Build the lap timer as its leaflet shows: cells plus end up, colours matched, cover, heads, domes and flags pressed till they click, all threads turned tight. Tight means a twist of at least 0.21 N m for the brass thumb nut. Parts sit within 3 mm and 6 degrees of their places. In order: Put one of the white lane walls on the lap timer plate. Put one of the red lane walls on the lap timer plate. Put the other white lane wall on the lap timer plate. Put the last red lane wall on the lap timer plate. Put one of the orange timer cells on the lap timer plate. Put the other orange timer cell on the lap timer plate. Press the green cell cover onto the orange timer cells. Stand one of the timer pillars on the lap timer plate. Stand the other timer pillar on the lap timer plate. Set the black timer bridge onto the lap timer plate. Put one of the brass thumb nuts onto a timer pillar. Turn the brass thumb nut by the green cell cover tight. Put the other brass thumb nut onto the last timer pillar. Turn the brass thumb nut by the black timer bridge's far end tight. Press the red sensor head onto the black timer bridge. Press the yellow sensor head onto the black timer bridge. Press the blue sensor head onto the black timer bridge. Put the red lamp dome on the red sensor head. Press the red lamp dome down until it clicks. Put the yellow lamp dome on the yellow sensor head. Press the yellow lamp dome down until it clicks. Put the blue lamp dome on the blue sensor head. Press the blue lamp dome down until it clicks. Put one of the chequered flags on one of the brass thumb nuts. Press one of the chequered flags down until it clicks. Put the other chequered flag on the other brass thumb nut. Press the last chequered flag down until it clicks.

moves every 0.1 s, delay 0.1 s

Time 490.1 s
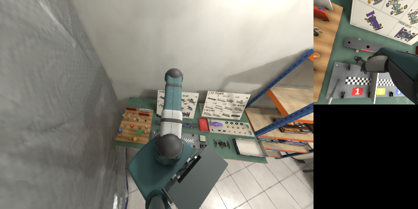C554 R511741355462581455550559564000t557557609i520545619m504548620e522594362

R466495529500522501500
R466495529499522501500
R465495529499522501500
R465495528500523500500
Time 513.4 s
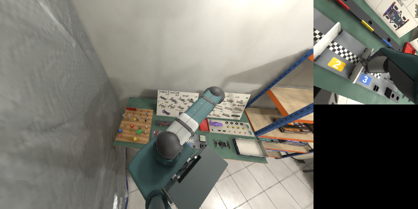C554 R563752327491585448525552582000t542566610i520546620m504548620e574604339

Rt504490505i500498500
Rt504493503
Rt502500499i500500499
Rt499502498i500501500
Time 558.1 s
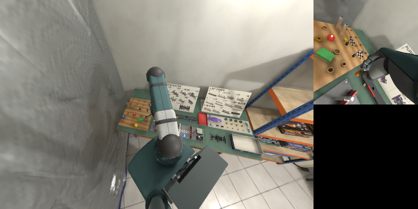C554 R492730387501600504482496598005t515537624i524559625m506557625e497591361

R560496474500516500500
R560496473500517499500
R561496473500518499500
R560496474499519500500
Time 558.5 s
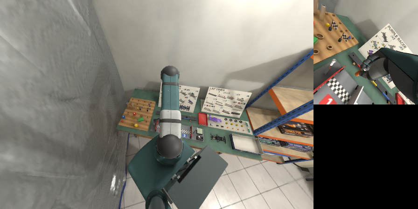C554 R516728375502600504506496600005t515537624i524558625m506557625e516590362

R560496474499519500500
R560496473500520499500
R560496473500520499500
R559496473500520499500
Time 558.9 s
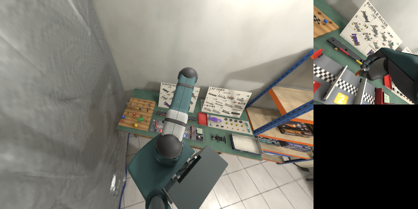C554 R541726364502600503535496594005t515537624i524558625m506557625e539589357

R559496474500520499500
R560495473500520499500
R560495473499519500500
R561496472499519500500
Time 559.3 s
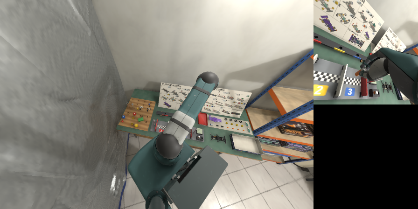C554 R566724353503600502561496579005t515537624i524558625m506557625e560587345

R561496471500519499500
R561495471500518499500
R559500472499516500500
R558510473499515500500
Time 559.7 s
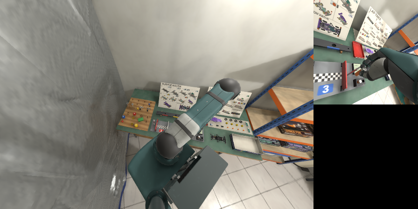C554 R591722342504600501580496560005t515537624i524558625m506557625e574583329

R549524477500512499500
R533537484500507499500
R518539490500504499500
R507530495
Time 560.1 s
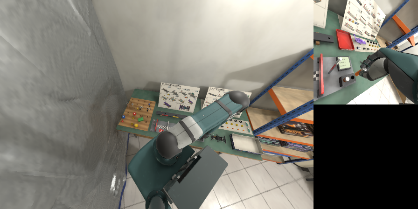C554 R608734334503600500588497547005t515537624i524558625m506557625e584592319

R502517498
hold
hold
R500500499
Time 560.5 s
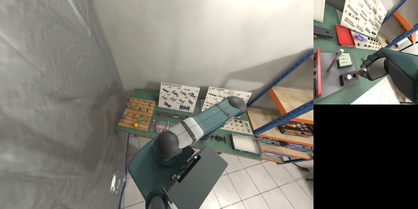C554 R609740333504600501588496546005t515537624i524558625m506557625e587601318

hold
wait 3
R499502499501501498500
R498505498503502497500
R497506498504503496500
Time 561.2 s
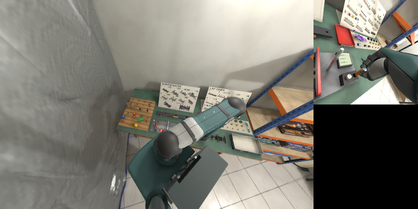C554 R609741333506600502589494546005t515537624i524558625m506557625e587601318

R497507498504502496500
R498508499
R500507499501501499500
R500504500
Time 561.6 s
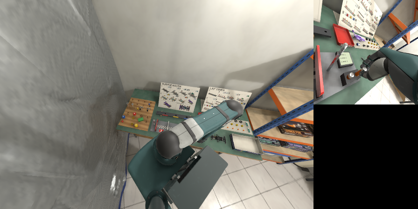C554 R609744333510599506589488543005t515538624i524558625m506557625e588607318

hold
Rt499511496i498493497
hold
hold
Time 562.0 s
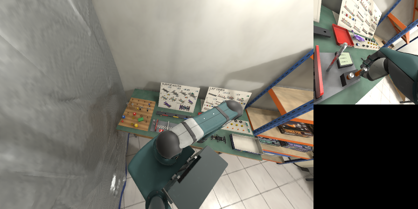C554 R609744333511599507590487542005t515538624i524558625m506557625e589608318

hold
hold
R499502500
R499501500
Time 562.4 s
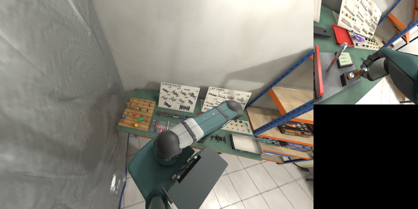C554 R609744333511599507590487542005t514538624i523558625m506557625e589608318

R499501501
R500500502
hold
R501500501
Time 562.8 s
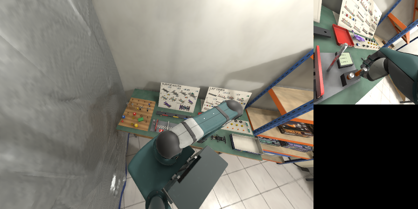C554 R609744333510599507590488543005t514538624i523558625m506557625e588607318

R502499500
R501500500
R500502500
R500503500
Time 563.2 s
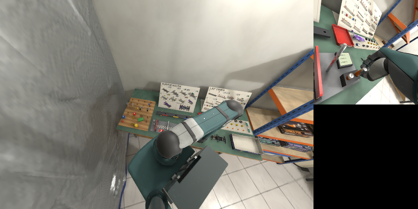C554 R609744333510599506590488543005t514537624i523558625m506557625e588607318

R500503500
R499503500
R499503500
R500503500
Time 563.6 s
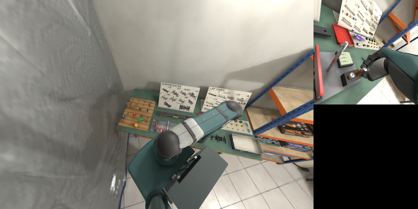C554 R609745333510599506590488543005t514537624i523558625m506557625e588609318

R500503500
R500503500t501511497
R500503500
R500503500
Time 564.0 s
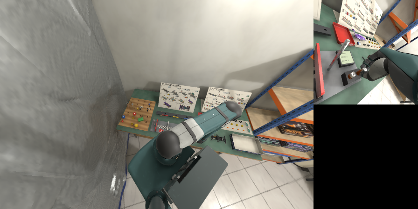C554 R609747333510599506590488543005t514537624i523558625m506557625e589610318

R500503500
R500503500
R500503500
R500503500
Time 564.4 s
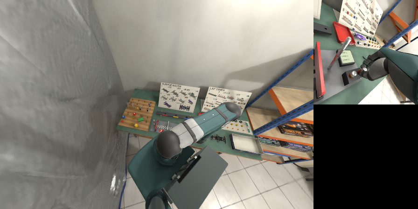C554 R609748333510599506590488543005t514537624i523558625m506557625e589611318

R500503500
R500503500
R500503501
R500503501
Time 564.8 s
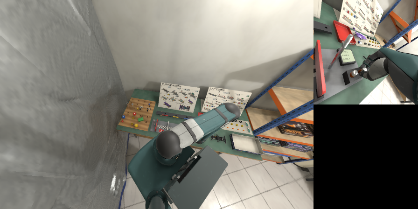C554 R609749333510599506590488543005t515537624i523558625m506557625e589613318

R500503500
R500503500
R500503500
R500503500
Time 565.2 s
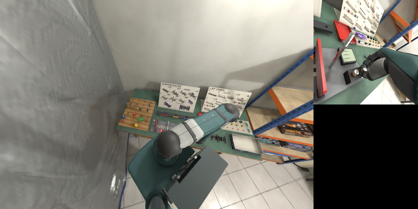C554 R609751333510599506590488543005t514537624i523558625m506557625e589614318

R500504500
R500505500
R500504500499500501500
R500504500499500502500
R500503501499500502500
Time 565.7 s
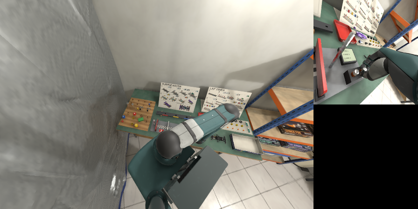C554 R609751333510599506590489543005t515538624i523558625m506557625e589614319

R500503500499500502500
R499503500
R500500500500500499500
hold
